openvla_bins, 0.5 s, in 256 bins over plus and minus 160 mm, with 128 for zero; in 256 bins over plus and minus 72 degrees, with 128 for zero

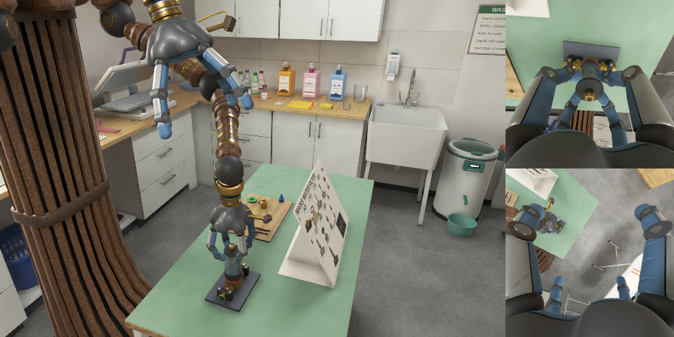R -101 -112 699, 31 91 27, -50 40 -77, 195, tips 0 -110 179, 109 0 179, 0 109 179, -109 0 179. L -61 258 1076, 1 90 44, 46 38 -80, 47, tips 0 32 179, 32 -1 179, 0 -35 179, -34 0 179. Base. Camera 847, 0 -90 -43

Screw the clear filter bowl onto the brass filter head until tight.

128 128 128 128 128 128 255 128 128 128 128 128 128 128 128 128 128 128 128 128 127 128 128 135 132 43 128 138 133 142 128 135 129 113 134 113 128 135 128 128 128
